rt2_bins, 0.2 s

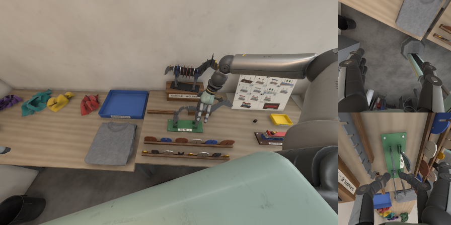R 503 -327 178, -3 27 -96, -95 30 11, 18, tips 0 -18 145, 23 96 135, 0 17 146, -23 96 135. L 340 445 460, 0 0 -100, 0 -100 0, 126, tips 0 76 145, 23 -74 147, 0 -74 147, -23 -74 147. Base. Head -16 53. Camera 125 -21 753, 57 -17 -80, -28 -96 0

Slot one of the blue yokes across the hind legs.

0 121 148 145 125 129 128 218 128 128 128 128 129 126 128 128 128 128 129 126 128 128 128 128 128 128 0 128 128 128 128 128 128 128 128 128 128 128 128 128 128 128 128 128
